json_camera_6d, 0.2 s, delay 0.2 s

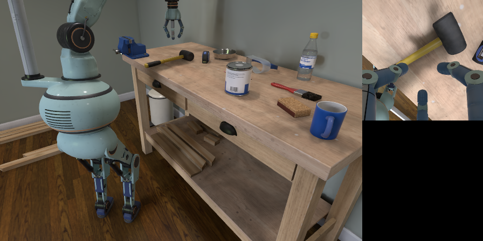R -44 -500 1389, 2 87 49, 85 25 -47, 53, tips 0 -34 146, 30 17 147, -30 17 147. Camera 1296, -2 -87 -50
{"arm": {"position": [-0.044, -0.500, 1.389], "rotation": [0.530, -0.423, 0.735, 0.848, 0.247, -0.469], "gripper": 0.053, "thumb": [0.000, -0.034, 0.146], "index": [0.030, 0.017, 0.147], "middle": [-0.030, 0.017, 0.147]}}

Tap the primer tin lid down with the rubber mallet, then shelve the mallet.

{"arm": {"position": [-0.036, -0.466, 1.411], "rotation": [0.840, -0.283, 0.462, 0.542, 0.409, -0.734], "gripper": 0.053, "thumb": [0.000, -0.035, 0.146], "index": [0.030, 0.018, 0.146], "middle": [-0.030, 0.018, 0.146]}}
